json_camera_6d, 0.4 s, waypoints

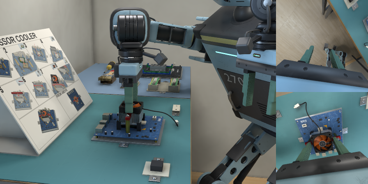R -18 33 855, 0 96 27, -14 27 -95, 70. L 259 26 651, 0 96 28, -46 -25 85, 54. Base. Camera 348, 1 -96 -28
{"right": {"position": [-0.018, 0.033, 0.855], "rotation": [0.989, 0.038, -0.140, -0.145, 0.268, -0.952], "gripper": 0.070}, "left": {"position": [0.259, 0.026, 0.651], "rotation": [-0.888, 0.124, -0.443, -0.461, -0.249, 0.852], "gripper": 0.054}, "base": [0.000, 0.000, 0.000]}

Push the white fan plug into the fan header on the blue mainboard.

{"right": {"position": [-0.017, 0.023, 0.852], "rotation": [0.989, 0.040, -0.141, -0.146, 0.268, -0.952], "gripper": 0.070}, "left": {"position": [0.259, 0.026, 0.652], "rotation": [-0.888, 0.125, -0.444, -0.461, -0.249, 0.852], "gripper": 0.054}, "base": [0.000, 0.000, 0.001]}
